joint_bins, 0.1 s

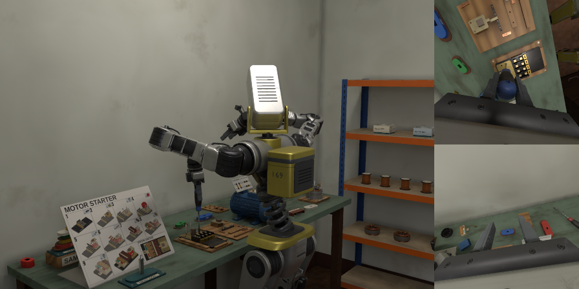R joints 134 73 -111 124 -109 69 56, 484 -291 424, 78 0 -62, 0 -100 0, 50. L joints 104 12 -112 93 -72 67 -51, 413 -11 191, -6 -9 -99, -82 57 0, 32. Torso joints 471. Base. Camera -972 1449 717, 65 -75 -14, -75 -66 0

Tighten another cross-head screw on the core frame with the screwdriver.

128 128 128 128 128 128 128 117 125 127 131 125 128 133 105 53 128 128 128 128
